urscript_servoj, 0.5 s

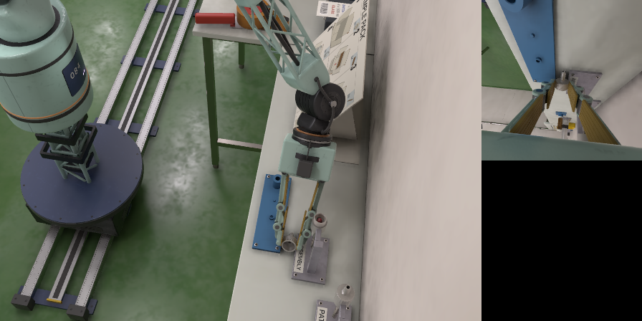R joints 16 58 86 -62 46 127, 868 -462 40, -5 -64 -77, 100 -7 0, 36. Torso joints 174. Camera 850 -1036 1172, -10 56 -82, 98 18 0
servoj([0.2793, 1.0182, 1.5001, -1.0766, 0.7961, 2.2147])
rq_move(203)
set_torso([0.174])

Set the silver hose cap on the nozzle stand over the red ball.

servoj([0.2779, 0.9851, 1.5491, -1.1500, 0.7669, 2.0964])
rq_move(220)
